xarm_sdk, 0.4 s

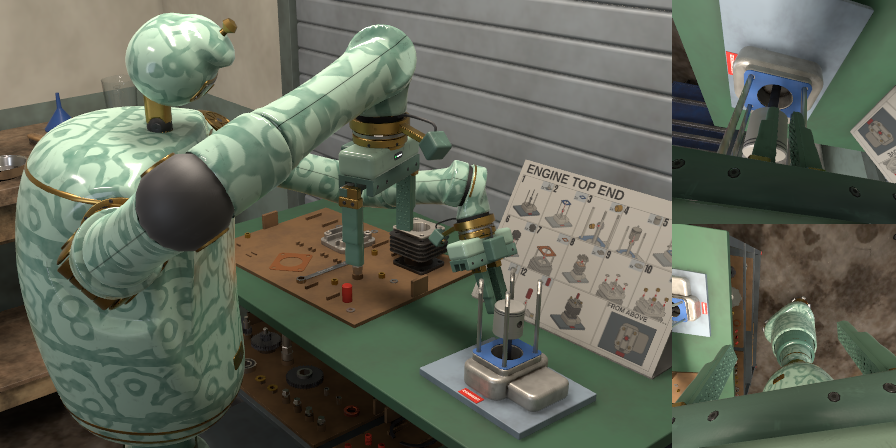R 400 -231 417, 0 0 -100, -44 -90 0, 110. L 569 136 140, 28 -32 -91, 75 66 0, 14. Base. Camera 470 -1203 833, -12 92 -38, 99 12 -3
right.set_servo_cartesian([399.8, -230.9, 417.0, 179.9, 0.0, -26.1])
right.set_gripper_position(850)
left.set_servo_cartesian([568.5, 135.7, 139.6, -179.8, 25.1, 131.7])
left.set_gripper_position(105)
base.move(0.0, 0.0, 0.0)

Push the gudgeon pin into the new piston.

left.set_servo_cartesian([571.8, 131.8, 139.5, -179.8, 25.1, 131.7])
base.move(0.1, -0.1, 0.0)
